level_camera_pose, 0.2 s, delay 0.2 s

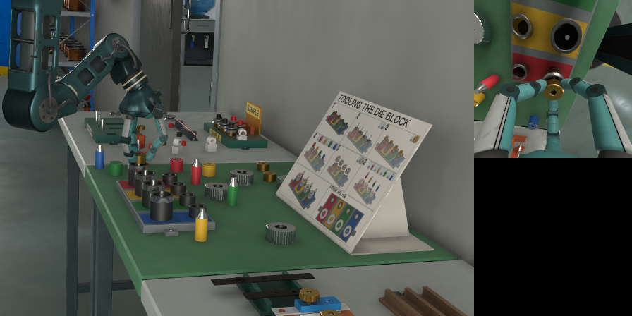R -198 408 1704, 0 100 0, -100 0 -1, 27, tips 0 -21 152, 19 11 152, -19 11 152. Base. Camera 1296, 1 23 97, 100 -6 0
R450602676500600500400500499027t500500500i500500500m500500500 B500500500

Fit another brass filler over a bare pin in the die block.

R450604676500600501400500499012t500512495i485491493m516491492
